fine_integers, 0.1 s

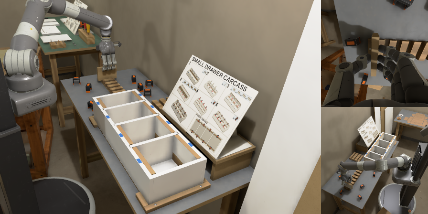R 660 218 110, 1 4 -100, -29 -95 -4, 13, tips 0 -20 175, 30 17 178, 0 17 178, -30 17 178. Base. Camera -378 -1221 835, 64 58 -50, 69 -72 5
66020,21825,11035,-30686,4623,-89,1323,0,-1951,17528,3034,1704,17800,0,1702,17809,-3034,1721,17776,0,0,0

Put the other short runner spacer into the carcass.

65753,21462,15649,-30666,4750,-112,56,0,-906,17116,3034,1001,17579,0,1037,17605,-3034,1197,17605,-9,-2,-2
